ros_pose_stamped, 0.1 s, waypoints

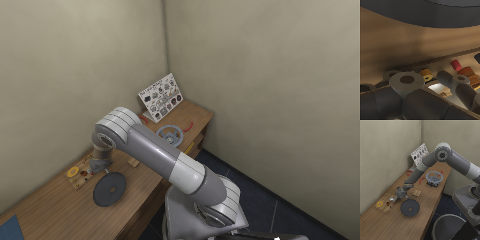R 430 615 25, 21 48 -85, -57 77 29, 22, tips 0 -11 165, 30 -49 55, 0 34 178, -30 -50 52. Base. Camera 17 141 865, 64 -13 -75, -20 -98 0
pose: {position: {x: 0.4298, y: 0.6145, z: 0.0248}, orientation: {x: -0.269, y: 0.924, z: 0.209, w: 0.177}}
gripper: {position: 0.0224}
thumb: {thumb_x: 0.0000, thumb_y: -0.0112, thumb_z: 0.1649}
index: {index_x: 0.0303, index_y: -0.0493, index_z: 0.0553}
middle: {middle_x: 0.0000, middle_y: 0.0345, middle_z: 0.1781}
ring: {ring_x: -0.0303, ring_y: -0.0503, ring_z: 0.0523}
base: {forward: 0.0000, left: 0.0000, turn_left: 0.000}

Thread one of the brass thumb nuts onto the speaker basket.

pose: {position: {x: 0.4298, y: 0.6148, z: 0.0246}, orientation: {x: -0.270, y: 0.925, z: 0.207, w: 0.172}}
gripper: {position: 0.0221}
thumb: {thumb_x: 0.0000, thumb_y: -0.0102, thumb_z: 0.1639}
index: {index_x: 0.0303, index_y: -0.0107, index_z: 0.0271}
middle: {middle_x: 0.0000, middle_y: 0.0346, middle_z: 0.1780}
ring: {ring_x: -0.0303, ring_y: -0.0074, ring_z: 0.0237}
base: {forward: 0.0008, left: 0.0000, turn_left: -0.001}
